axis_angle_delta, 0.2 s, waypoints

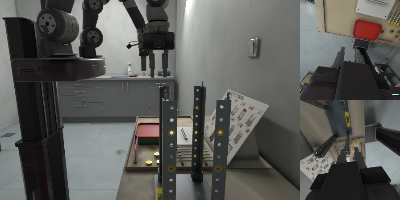R 396 -260 399, 1 -1 -100, -100 0 -1, 28. L 330 331 387, 0 0 -100, 1 -100 0, 34. Base. Camera 371 -900 444, 0 98 -20, 100 0 -1

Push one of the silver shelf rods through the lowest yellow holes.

right position: 0.0 0.0 0.2; rotation: 0.22 0.98 -0.03 0.4
left position: 0.0 0.0 0.0
base: 0.0 0.0 0.0
